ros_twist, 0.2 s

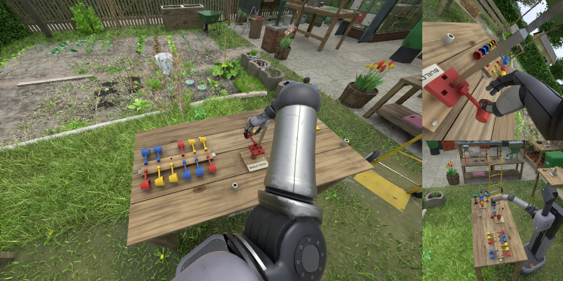R 401 -473 135, 6 8 -100, 35 93 10, 22, tips 13 22 104, 20 57 106, 5 57 106, -8 34 55. Base. Head -33 50. Camera 115 -45 646, 54 -35 -77, -54 -84 0

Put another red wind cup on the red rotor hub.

twist: {linear: {x: 0.154, y: 0.116, z: 0.047}, angular: {x: -0.05, y: 0.08, z: 0.24}}
gripper: {position: 0.022}
thumb: {thumb_x: 0.000, thumb_y: 0.000, thumb_z: 0.000}
index: {index_x: 0.000, index_y: 0.000, index_z: 0.000}
middle: {middle_x: 0.000, middle_y: 0.000, middle_z: 0.000}
ring: {ring_x: 0.000, ring_y: 0.000, ring_z: 0.000}
cmd_vel: {linear: {x: 0.000, y: 0.000}, angular: {z: 0.00}}
head: {pan: 0.00, tilt: 0.00}
